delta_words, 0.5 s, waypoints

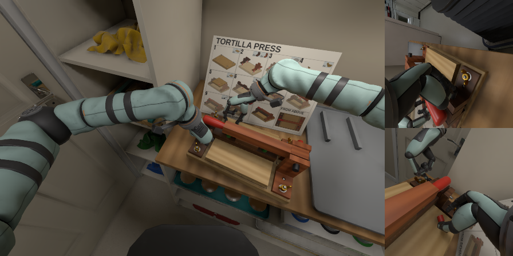R 142 419 359, -10 96 -27, -93 0 36, 16, tips 12 20 105, 13 59 105, 6 37 62. L 29 417 283, 3 86 50, -78 -29 55, 0, tips 17 -37 68, 15 -40 104, 5 -37 62. Base. Camera 505, 0 79 61, 100 0 0

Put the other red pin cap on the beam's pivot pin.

R right 3 down 2 away 1 tipnear 10 cw 34 tipleft 8 open 1t500500500i500500500m500500500 L away 1 tipaway 0t500500500i500501500m500500500 B500500500
